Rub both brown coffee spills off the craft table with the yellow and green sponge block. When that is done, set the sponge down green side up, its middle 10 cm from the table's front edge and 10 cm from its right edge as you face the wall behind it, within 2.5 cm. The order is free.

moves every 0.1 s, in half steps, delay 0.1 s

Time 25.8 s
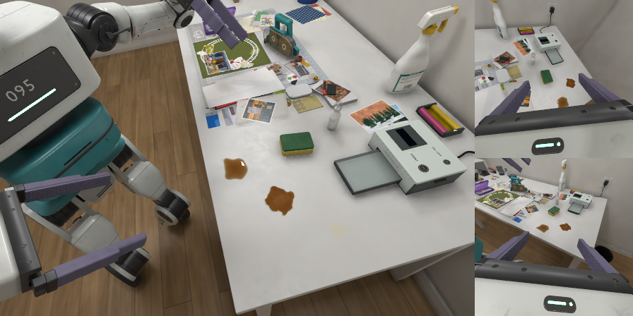C553 R446596299563554556561510422128e347600234 L497582398563567461485461409128e445592474

hold
L509508496498502499500
L525524492493508496500
L542542485488512493500
L557556479487512491500
L561566478491510490500
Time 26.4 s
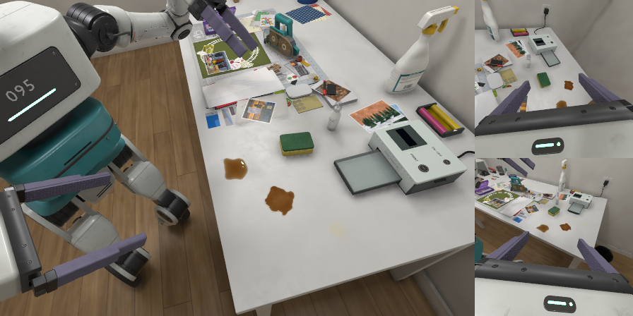C553 R446596299563554556561509422128e347600234 L504589395563562453478456413128e442601472

L559572479495506489500
L555576482501498487500
L551580483509492487500
L545578482516488490500
L535574483520482491500
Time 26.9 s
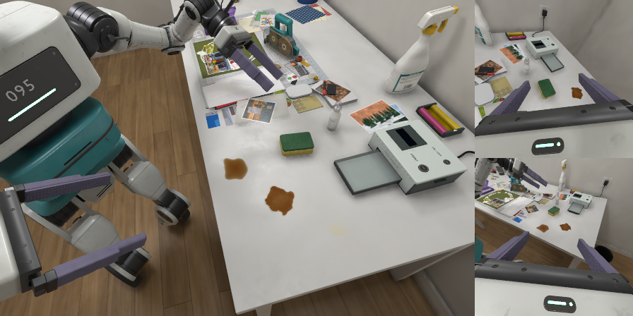C553 R446596299563554556561509422128e347600234 L520610390568556454473461412128e434614469

L527568483523480492500e533490492
L518560483523480492500e544496478
L514554484523480494500e547506467
L510552483522480496500e547524449
L507554478522478496500e542544429
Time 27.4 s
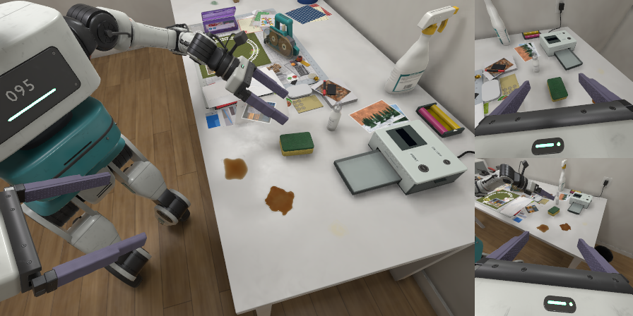C553 R446596299563554556561509422128e347600234 L526627385579559480489482402128e443613464

L503558472524478496500e534556413
L500550469520480497500
L499540471514486498500
L497524482508492500500
L498510492
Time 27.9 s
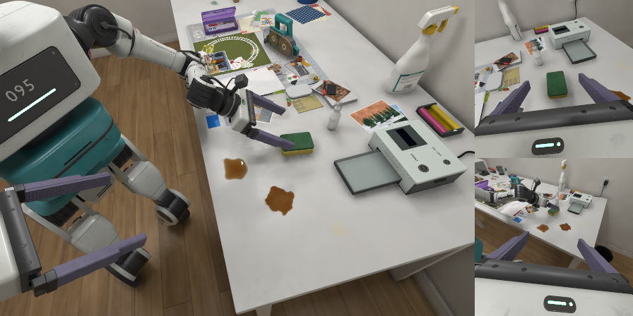C553 R446596299563554556561509422128e347600234 L526640378581558505506500400128e451625444

L500502498
hold
L500500500500500500464
L504506501
L513516501
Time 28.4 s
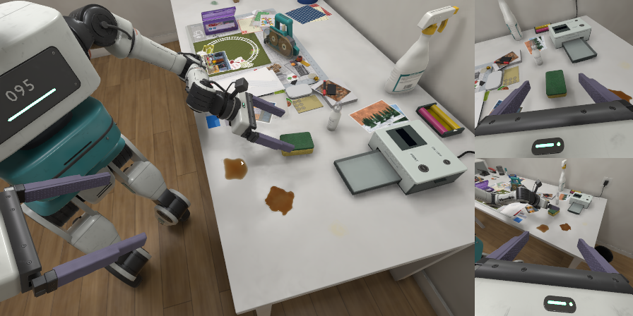C553 R446596299563554556561510422128e347600234 L526640377581558506507500400128e452626441

L525532502
L536548503
L538552505
L532548502
L523540502
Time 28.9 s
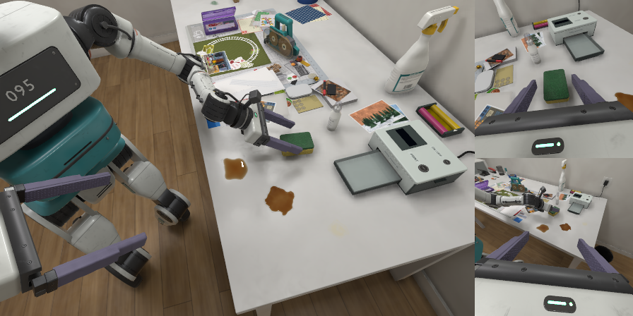C553 R446596299563554556561510422128e347600234 L535651378581558506507501400092e451627442

L516532500
L508520500
hold
L500500500
L500500500500500500460
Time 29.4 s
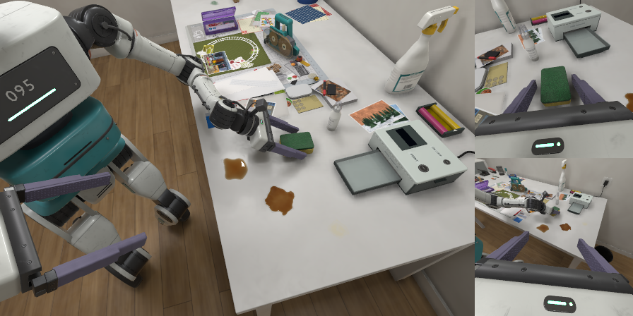C553 R446596299563554556561509422128e347600234 L537657378581558506507500400092e450627441

hold
hold
hold
hold
L500500500
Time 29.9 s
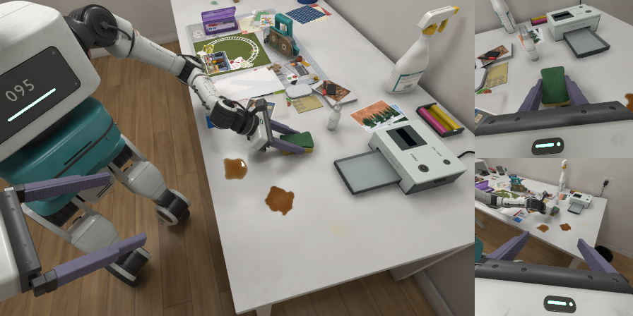C553 R446596299563554556562509422128e347600234 L538657378581558506507500400054e450627441

hold
hold
L496488499
L488474501
L478464502500502500500
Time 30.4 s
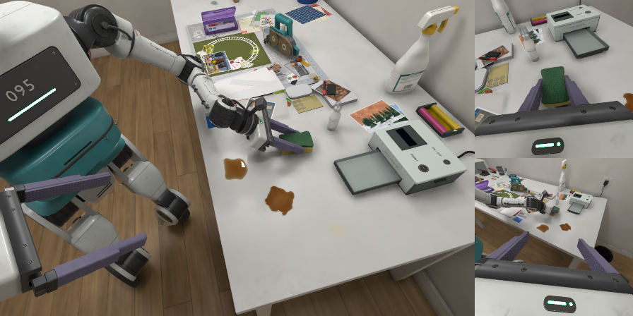C553 R446596299563554556561510422128e347600234 L537655378581558506507500400053e450627441

L469464502500508500500
L459474502500518500500
L451488500500528500500
L446496497500532500500e471462573
L441500496500532500500
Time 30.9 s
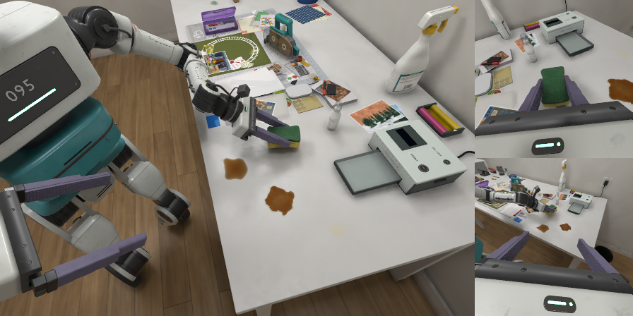C553 R446596299563554556562510422128e347600234 L526649378581558492491500400053e448622452

L439500497500534500500
L440500499500534500500
L440502499500534500500
L440502499500532500500
L448508497500528500500
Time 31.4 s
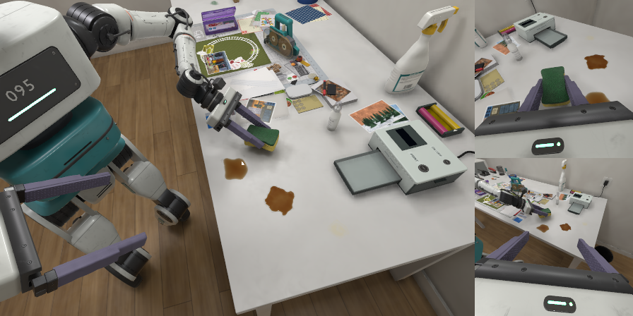C553 R446596299563554556562510422128e347600234 L509649378575558467459500409053e442602471

L460516496500520502500
L471528499500510502500
L478536502500504500500
L482536503
L488528503
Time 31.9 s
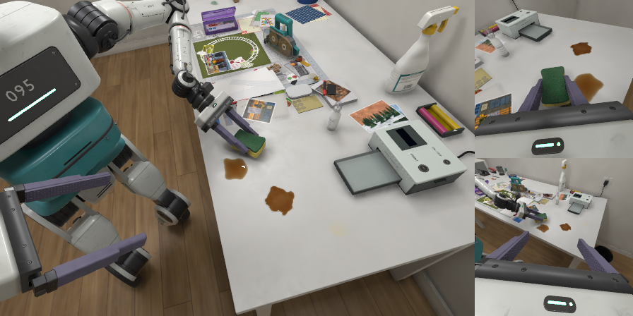C553 R446596299563554556562510422128e347600234 L500655378570558458448500415053e441591476

L496516501
hold
hold
hold
L491504490
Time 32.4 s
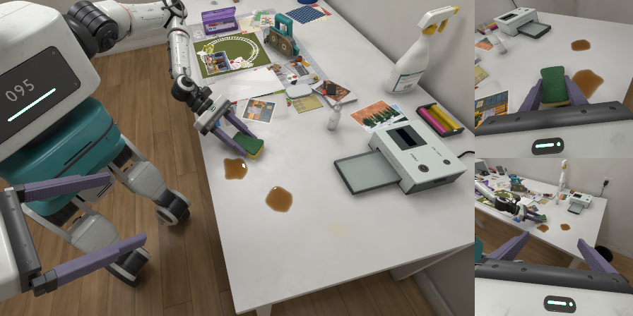C553 R446596299563554556562509422128e347600234 L499657377570557457448500415053e439595476

L481504476
L473504459
L468504448
L465504443
L463504443e478582454
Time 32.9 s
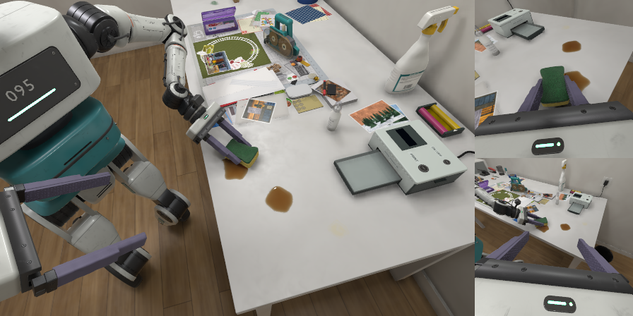C553 R446596299563554556561509422128e347600234 L493657368570557458448501414053e436608472

L463504443
L463504445
L461504454
L463504470
L478504504
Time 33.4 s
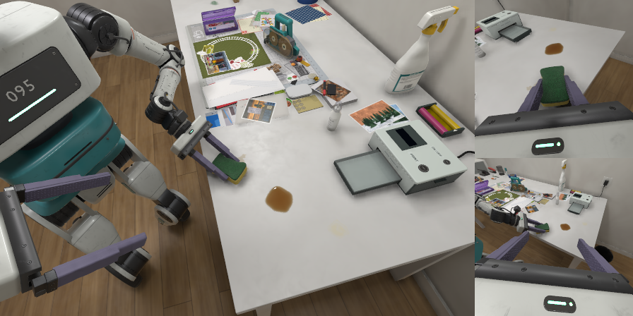C553 R446596299563554556561510422128e347600234 L484657355570557458448501414053e431627459

L496506534
L519506557
L535506565
L543504557
L545504538
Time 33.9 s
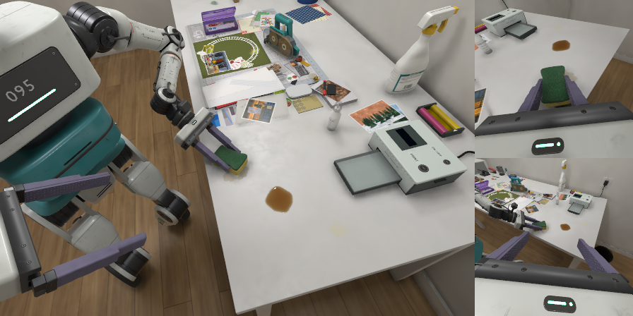C553 R446596299563554556562510422128e347600234 L487658366570557457447500415053e432615468

L545504507
L538504478
L511504454
L481504441e487580441
L464504433e479582435
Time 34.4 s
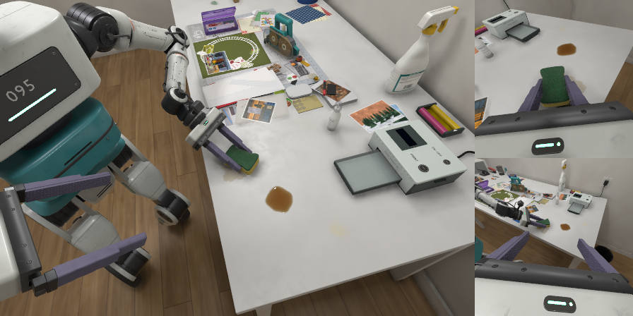C553 R446596299563554556561509422128e347600234 L493658362570557458448500415053e437615467

L463504435e483572432
L485504448
L513504462499502502500
L545504474499504502500
L569504480
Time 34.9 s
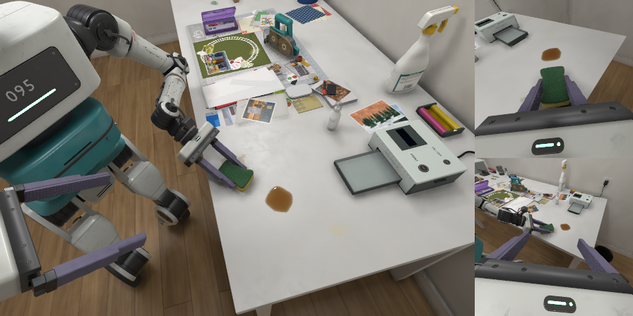C553 R446596299563554556561509422128e347600234 L491658348570558457448500415053e435630452

L581504486500504500500
L581502487
L581504487500502502500
L581504487502504501500
L581502487e533490477
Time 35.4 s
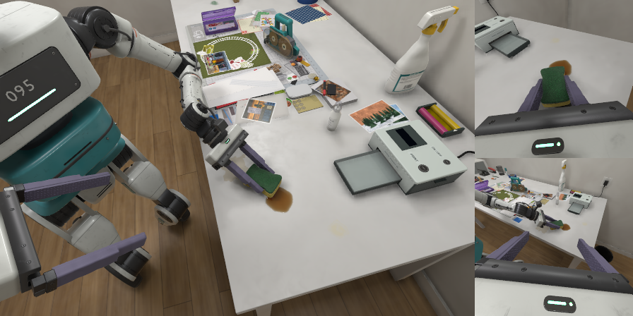C553 R446596299563554556561509422128e347600234 L511658344568558455445500417053e446627447

L574502483500502500500
L544504470500502500500
L512504460500502500500
L485502450
L470504448
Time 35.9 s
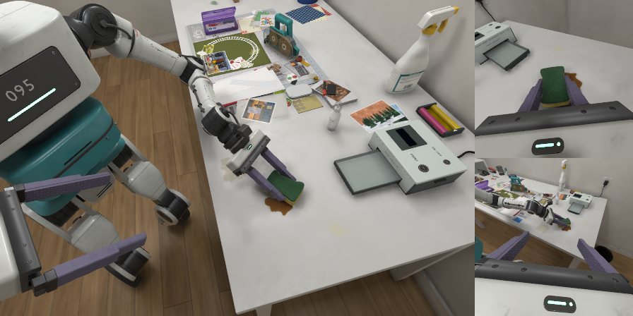C553 R446596299563554556561509422128e347600234 L523658336567558454443500418053e453627439

L462504450
L460504457
L469504485
L484504517e488502518
L509504545e494490541
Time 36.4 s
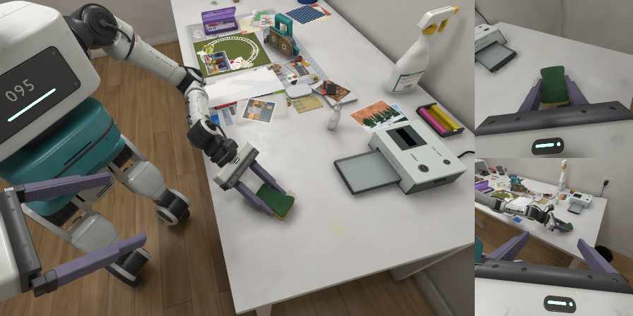C553 R446596299563554556562510422128e347600234 L515657328567557453443500418053e451632430

L531504558
L546504542
L548504517
L534504487
L513504464
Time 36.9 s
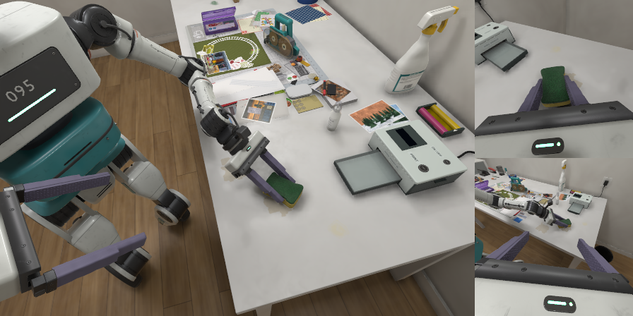C553 R446596299563554556561509422128e347600234 L524657336567558453443500418053e453627438

L484504446
L463502437
L463486443
L472472454e501512454
L484464469e504504466
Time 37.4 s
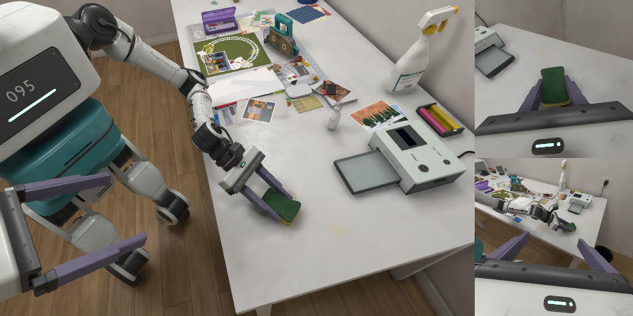C553 R446596299563554556561510422128e347600234 L518656322567558454443500418053e454631426

L491466482e507498478
L498480492
L500494498
L500500500
hold
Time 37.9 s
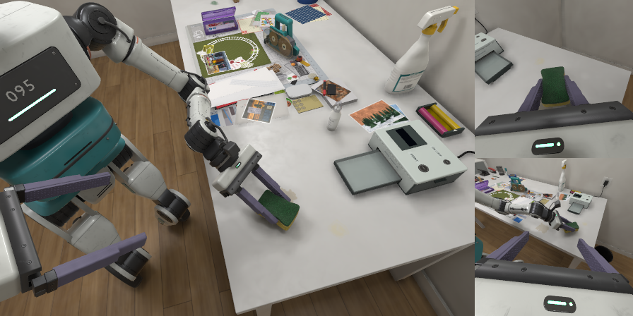C553 R446596299563554556561509422128e347600234 L516650318567558453443500418053e455632420

L500500498
L495500487500504500500
L488498468500510500500
L479498441500520500500
L471498421500528500500
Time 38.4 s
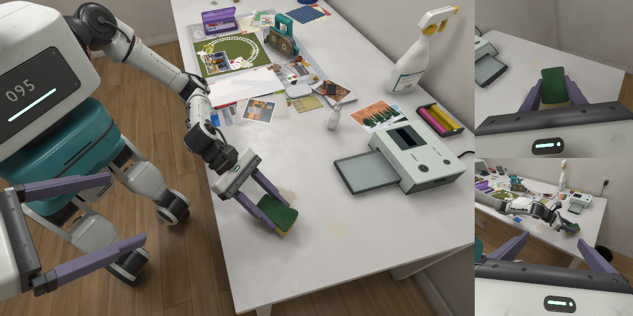C553 R446596299563554556561509422128e347600234 L515650313564558450438500421053e455631419

L470502421500526500500
L475508436500522500500
L483518457498514500500e496504478
L491526473
L494530483
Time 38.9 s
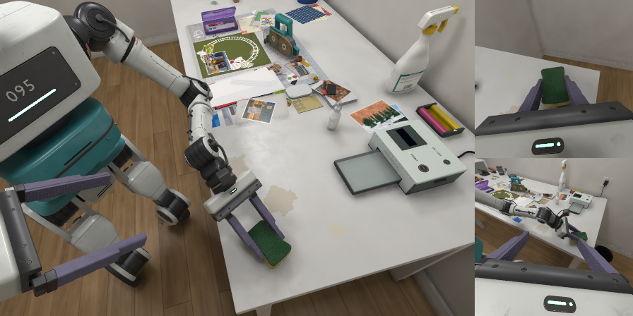C553 R446596299563554556561509422128e347600234 L508653297554558439425500434053e458630410

L496526491
L497514497
hold
hold
L500502500502500500539
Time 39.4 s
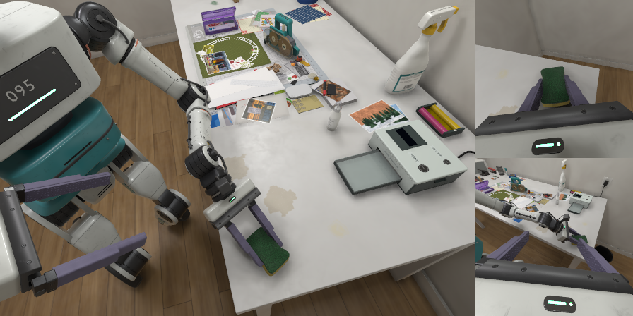C553 R446596299563554556561509422128e347600234 L508657295554558438425500434053e456632409

hold
hold
hold
hold
hold
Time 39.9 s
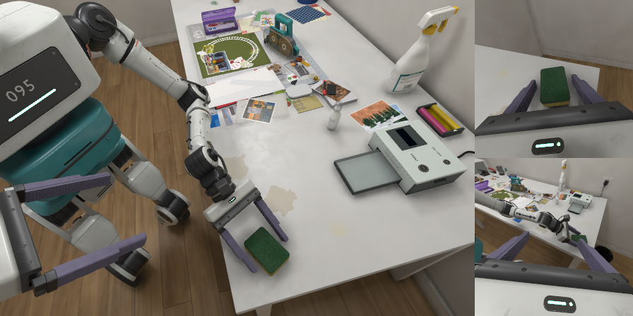C553 R446596299563554556561510422128e347600234 L508657295554558439425501434092e456631408

L499494502
L497482505
L492466508
L487450516
L479436524
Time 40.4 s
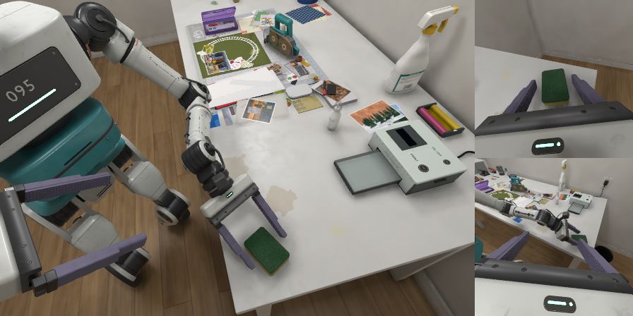C553 R446596299563554556562510422128e347600234 L506652296554558439425501434092e457631409

L473432532e508492516
L468432537e504494517
L467438539
L471448532
L481464521
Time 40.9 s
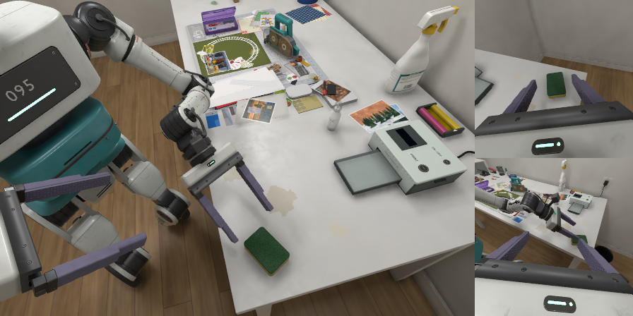C553 R446596299563554556562510422128e347600234 L499635305554558439425500434092e460628414

L491482513
L495494505
hold
hold
hold
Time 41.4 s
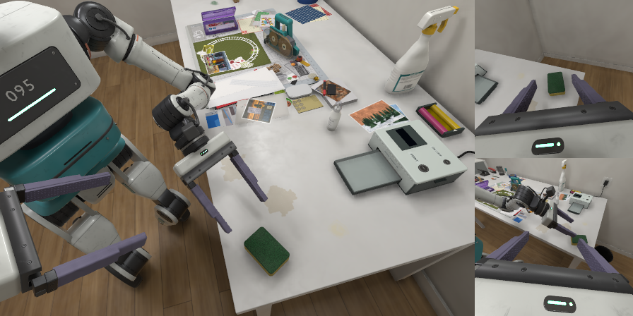C553 R446596299563554556562510422128e347600234 L496630308554558439425500434092e461627415

hold
hold
hold
hold
hold
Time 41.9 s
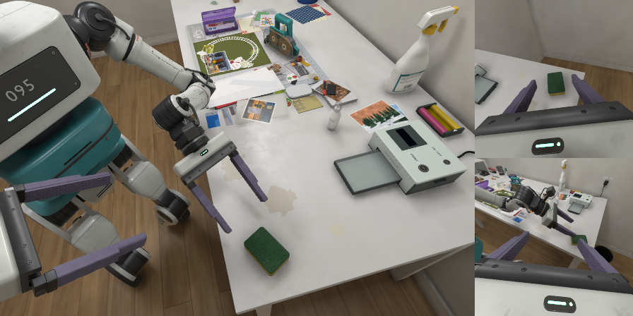C553 R446596299563554556561509422128e347600234 L496630308554558439425501434092e461627415

hold
hold
hold
hold
hold
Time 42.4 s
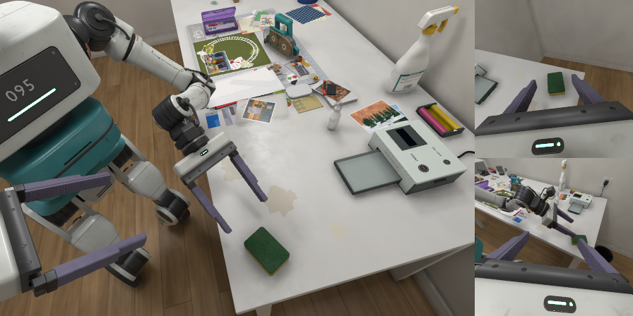C553 R446596299563554556561509422128e347600234 L496630308554558439425501434092e461627415

hold
